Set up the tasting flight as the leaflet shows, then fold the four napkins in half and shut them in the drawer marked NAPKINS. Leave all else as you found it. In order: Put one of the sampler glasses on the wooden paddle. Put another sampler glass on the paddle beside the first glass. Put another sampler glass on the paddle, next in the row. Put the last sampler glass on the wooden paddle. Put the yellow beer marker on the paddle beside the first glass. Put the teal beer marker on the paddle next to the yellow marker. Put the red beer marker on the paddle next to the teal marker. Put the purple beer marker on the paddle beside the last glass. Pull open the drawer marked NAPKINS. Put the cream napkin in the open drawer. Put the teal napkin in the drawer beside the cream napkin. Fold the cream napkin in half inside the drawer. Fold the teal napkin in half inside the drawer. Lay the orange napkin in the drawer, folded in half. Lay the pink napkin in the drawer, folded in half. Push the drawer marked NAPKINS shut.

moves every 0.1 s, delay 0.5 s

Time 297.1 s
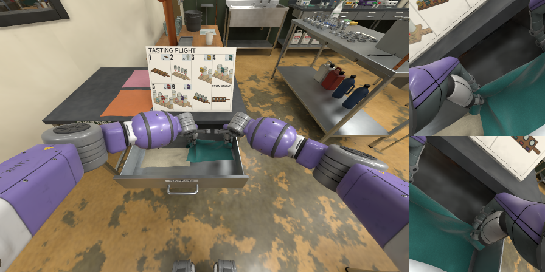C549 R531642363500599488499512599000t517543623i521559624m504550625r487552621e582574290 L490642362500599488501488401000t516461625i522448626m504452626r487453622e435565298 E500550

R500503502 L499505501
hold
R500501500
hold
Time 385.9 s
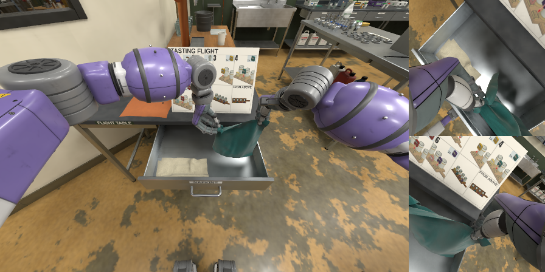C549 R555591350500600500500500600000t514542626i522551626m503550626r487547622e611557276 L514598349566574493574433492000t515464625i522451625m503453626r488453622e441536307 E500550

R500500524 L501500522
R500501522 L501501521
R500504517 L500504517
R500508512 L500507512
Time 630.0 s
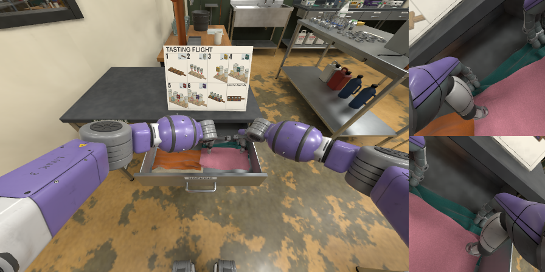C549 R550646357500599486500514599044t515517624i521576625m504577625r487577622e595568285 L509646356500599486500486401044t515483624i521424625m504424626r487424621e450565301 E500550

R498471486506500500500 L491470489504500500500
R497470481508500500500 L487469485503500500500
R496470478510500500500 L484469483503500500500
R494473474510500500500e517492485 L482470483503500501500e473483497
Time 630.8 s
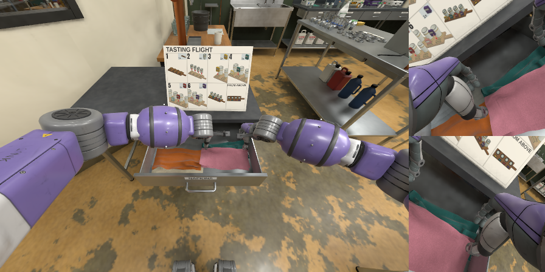C549 R548626349500600502500498600044t515517624i521576625m504577625r487577622e607563278 L504625349500600496501496400044t515483624i521424625m504424626r487424621e434556302 E500550

R477500457515500500500 L457483481503500500500e458488477
R476502456515500500500 L455484481503500501500e457488473
R475502457516500500500 L455484481503500501500e458488468
R475504458516500499500 L455486482503500500500e460488464
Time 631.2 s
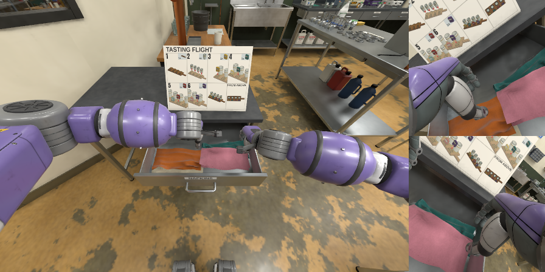C549 R544618339500599517500483599044t515517624i521576625m504577625r487577622e611562273 L495615343500600501501501400044t515483624i521424625m504424626r487424621e425551300 E500550

R476506461515500499500 L456489485503500500500
R475510463514500500500 L455492487504500500500
R474512467512500500500 L455494488504500500500
R474514469511500499500e472529489 L455496488504500500500
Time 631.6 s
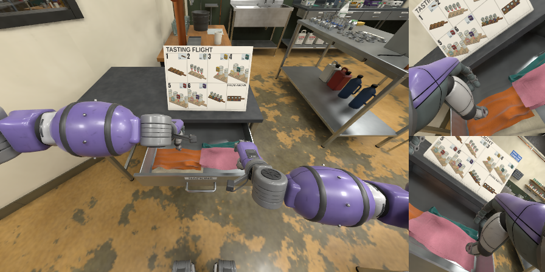C549 R534617320500591541500459591044t515517624i521576625m504577625r487577622e609574265 L475606334500600507501507400044t515483624i521424625m504424626r487424621e403544287 E500550

R474516471511500499500e471526490 L456497489503500501500
R474516473510500500500e472525485 L465497492503500501500
R475517474510499500500e473525476 L474498494502500500500
R478516480509499500500e477520477 L486499497
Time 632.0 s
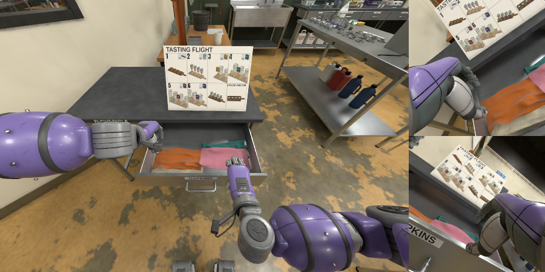C549 R524620305500581559500441581044t515517624i521576625m504577625r487577622e599587259 L457602328500599513500513401044t515483624i521424625m504424626r487424621e388541269 E500550

R480517487507500500500e479516480
R484519496504500500500e482512483
R487521502502500500500
R489521505
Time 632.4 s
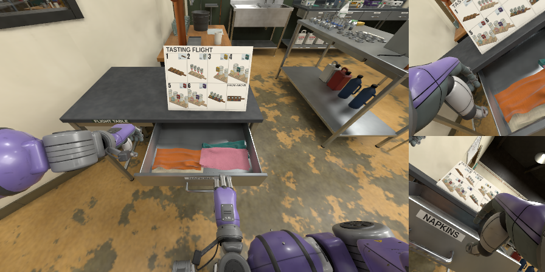C549 R514625296500572569500431572044t515517624i521576625m504577625r487577622e590596255 L443601325500599517500517401044t515483624i521424625m504424626r487424621e382538254 E500550

R489521505501500500500
R490517505
R493512504
R497507502500500500500
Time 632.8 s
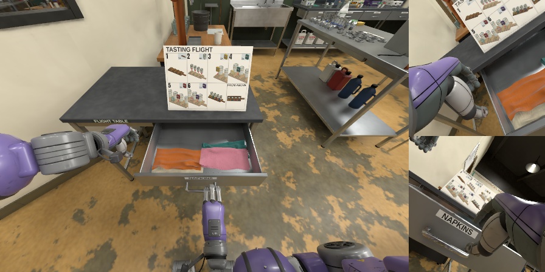C549 R507632291500566575500425566044t515517624i521576625m504577625r487577622e581603246 L440601324500599517500517401044t515483624i521424625m504424626r487424621e380537250 E500550

hold
hold
hold
R500501502
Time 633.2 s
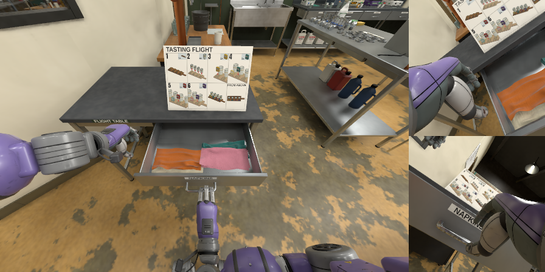C549 R502639294500564576500424564044t515517624i521576625m504577625r487577622e575605245 L440601325500599517500517401044t515483624i521424625m504424626r487424621e380537250 E500550

R500503505
R500506508
R500508509
R500509510
R500509510
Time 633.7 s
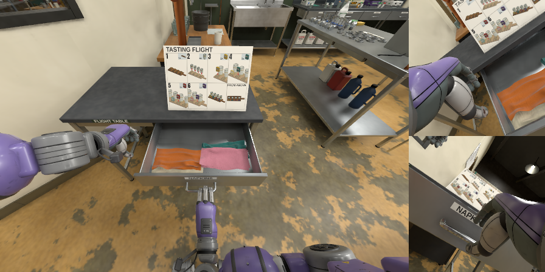C549 R502641294500564576500424564044t515517624i521576625m504577625r487577622e574606245 L440601325500599517500517401044t515483624i521424625m504424626r487424621e380537250 E500550

R500508510
R500508510
R500507509
R500505506
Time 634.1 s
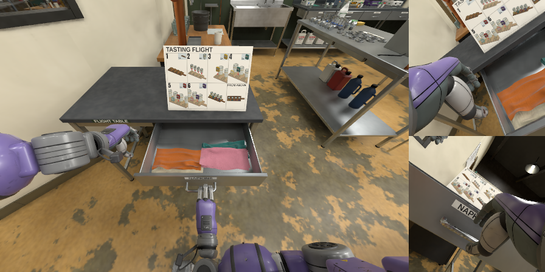C549 R502643297500564577500423564044t515517624i521576625m504577625r487577622e573606246 L440601325500599517500517401044t515483624i521424625m504424626r487424621e380537250 E500550

hold
R500501501
hold
hold
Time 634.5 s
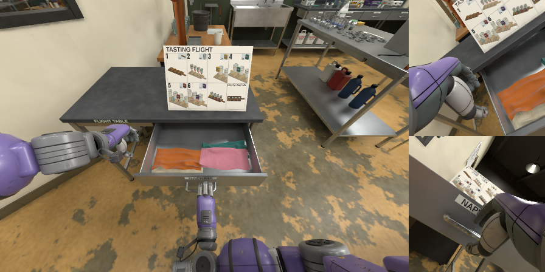C549 R502647301500564577500423564044t515517624i521576625m504577625r487577622e572606248 L440601325500599517500517401044t515483624i521424625m504424626r487424621e380537250 E500550

Rt500503500i500497500m500497500r500497500
Rt500506500i500495500m500495500r500495500
Rm500495500r500495500
Rt500504500i500495500m500495500r500495500
Rt500503500i500495500m500495500r500495500
Rt500503500i500495500m500495500r500494500
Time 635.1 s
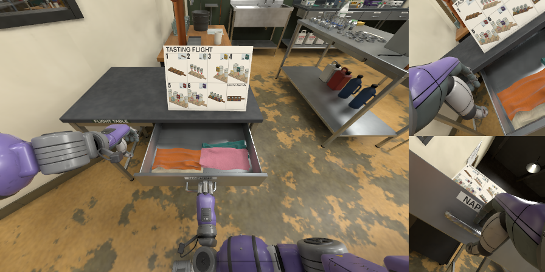C549 R502648303500564576500424564044t515517624i521576625m504577625r487577622e571606248 L440601325500599517500517401044t515483624i521424625m504424626r487424621e380537250 E500550

Rt500503500i501495500m500495500r500494500
Rt500504500i501495500m500495500r500494500
Rt500504500i500495500m500495500r500494500
Rt500504500i500495500m500495500r500494500
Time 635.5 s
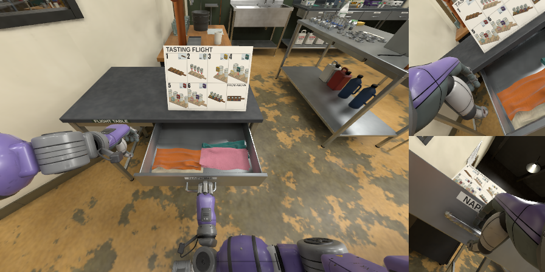C549 R502648303500564576500424564032t515523624i521570625m504570625r487571622e571606248 L440601325500599517500517401044t515483624i521424625m504424626r487424621e380537250 E500550

Rt500504500i500495500m500495500r500494500
Rt500504500i500495500m500495500r500494500
Rt500504500i500495500m500495500r500494500
Rt500504500i500495500m500495500r500494500
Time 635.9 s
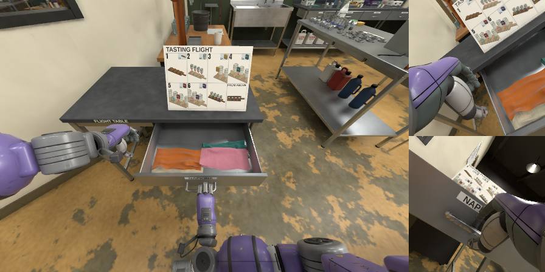C549 R502648303500564576500424564021t515527624i521563625m504563625r487562622e571606248 L440601325500599517500517401044t515483624i521424625m504424626r487424621e380537250 E500550

Rt500504500i500494500m500495500r500499499
Rm500495500
Rt501513496i499493497m500497498r501495498
Rt503526489i498486493m500494496r501495498
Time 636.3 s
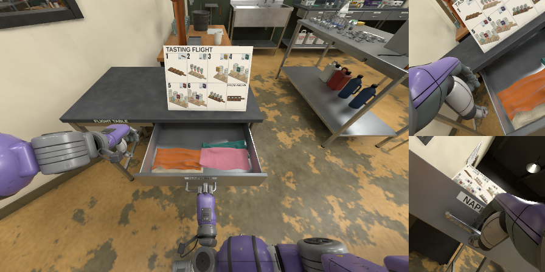C549 R502648303500564576500424564010t515532624i521557626m504557625r487556622e571606248 L440601325500599517500517401044t515483624i521424625m504424626r487424621e380537250 E500550

Rt504536482i498480489m501491494r501494497
Rt504533483r501493497 L500500499
Rt504533483i499480490m501491495
Rm500492496r501494498
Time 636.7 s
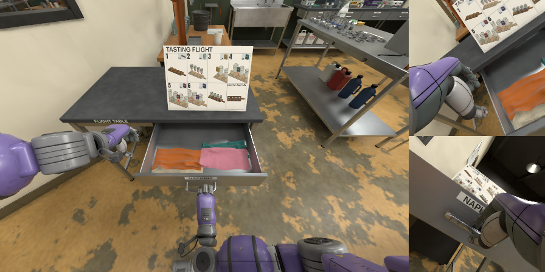C549 R502648303500564576500424564004t515534625i521553626m504553626r487555622e571606248 L440601325500599517500517401044t515483624i521424625m504424626r487424621e380537250 E500550

hold
Rr501494497
hold
hold
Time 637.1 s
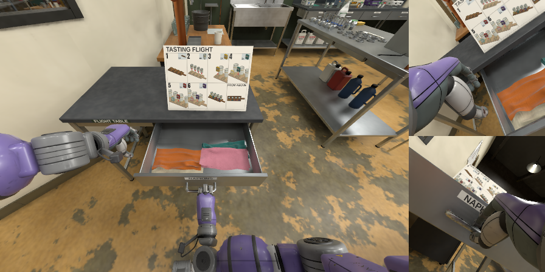C549 R502649303500565576499424565000t516538623i521551624m505550624r487553622e571606248 L440601324500599517500517401044t515483624i521424625m504424626r487424621e380537250 E500550

R499496501
R499497505e500498506
R500497511m500496498r500496498
R500497517501500501500i498485492m500498499r500498499
R500497524t505533483i498484492m500496498
R500497529r500499500
R501496531
R501496533i499482491m500496498
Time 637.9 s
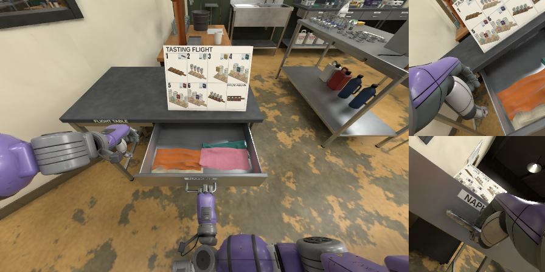C549 R502649304500565576499424565000t515539623i521548623m505546622r488550620e571605250 L440601324500599517500517401044t515483624i521424625m504424626r487424621e380537250 E500550

R500496535e496494519
R500496535
R500496534t505533483m501496498
R500496534
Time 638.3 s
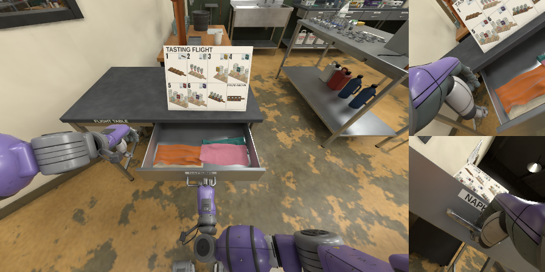C549 R502650313499564576500424564000t515540623i520548624m504546622r488549620e570604254 L440601324500599517500517401044t515483624i521424625m504424626r487424621e380537250 E500550

R501496534 L500500500
R500496534
R500496535r500500501
R500496535e491492519
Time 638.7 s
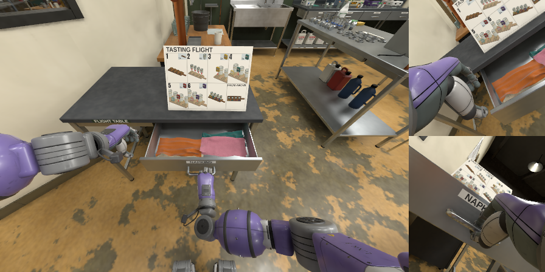C549 R502650324500564577500423564000t515540623i520548624m504545622r488549620e568603259 L440601324500599517500517401044t515483624i521424625m504424626r487424621e380537250 E500550

R500496535r501498499
R500496535r501496498
R500496535i498481490
R500496534r500499500
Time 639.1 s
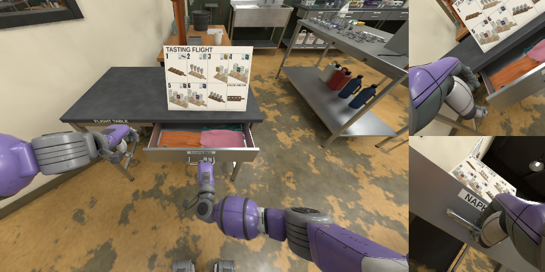C549 R502650339500564577500423564000t515540623i520548624m505545622r488549620e564601266 L440601324500599517500517401044t515483624i521424625m504424626r487424621e380537250 E500550

R500496533
R500496532i498482491r500499500
R500496529r500498499
R500496524
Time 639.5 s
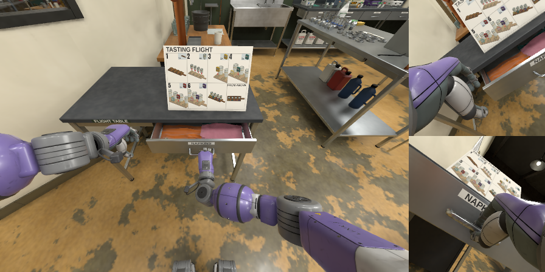C549 R502650352499564577500423564000t515540623i520548624m505545622r488548620e559598272 L440601324500599517500517401044t515483624i521424625m504424626r487424621e380537250 E500550

R500496520i498481490
R500496518
R500496516
R500496514t506534482
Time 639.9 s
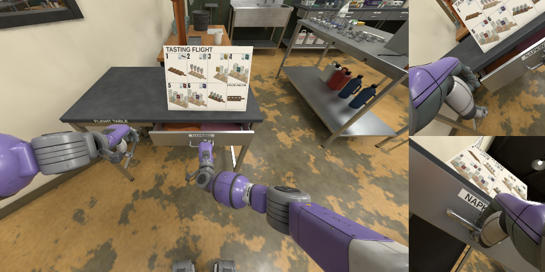C549 R502650363499564577500423564000t515540623i521548624m505545622r488547620e554596276 L440601324500599517500517401044t515483624i521424625m504424626r487424621e380537250 E500550

R500496512
R500496510
R500496509
R500496508
